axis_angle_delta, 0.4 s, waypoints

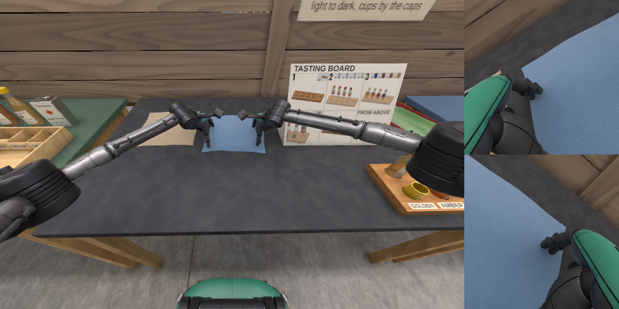R 670 -106 19, 11 6 -99, 99 0 11, 93, tips 16 -2 124, 24 106 124, 6 106 125, -10 40 66, -21 39 60. L 672 97 19, 11 -18 -98, -99 -1 -11, 96, tips 14 12 123, 24 -106 124, 7 -106 126, -10 -40 66, -21 -39 60. Base. Head 0 38. Camera 152 0 448, 68 0 -73, 0 -100 0

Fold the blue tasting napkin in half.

right position: -1.5 0.0 -0.3; rotation: -0.61 -0.71 0.35 0.2; gripper: 9.6; thumb: 0.0 -0.6 0.0; middle: 0.0 0.0 0.0; ring: 0.0 0.0 -0.1; little: 0.0 0.0 0.0
left position: -1.3 0.0 -0.3; rotation: 0.49 -0.85 0.19 0.2; thumb: 0.0 0.4 -0.1; index: 0.0 0.0 0.0; ring: 0.0 0.0 0.0; little: 0.0 0.0 0.0
base: 0.0 0.0 0.0
